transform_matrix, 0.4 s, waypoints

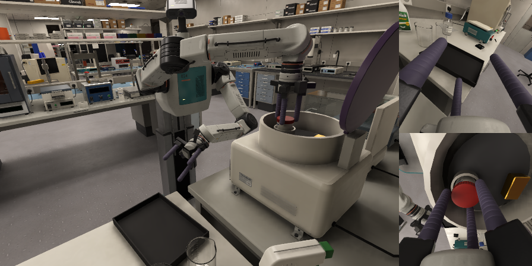R 724 -21 283, 0 0 -100, 67 74 0, 57. L 540 -356 132, 50 -86 -9, -73 -47 50, 95. Camera 1115 -668 531, -75 53 -39, 59 81 -3
right matrix: -0.744 0.668 0.001 0.724 0.668 0.744 0.003 -0.021 0.002 0.003 -1.000 0.283; gripper: 0.057
left matrix: 0.469 -0.729 0.499 0.540 0.185 -0.471 -0.862 -0.356 0.864 0.497 -0.086 0.132; gripper: 0.095

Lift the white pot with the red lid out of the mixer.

right matrix: -0.745 0.667 0.001 0.723 0.667 0.745 0.003 -0.021 0.001 0.003 -1.000 0.293; gripper: 0.017
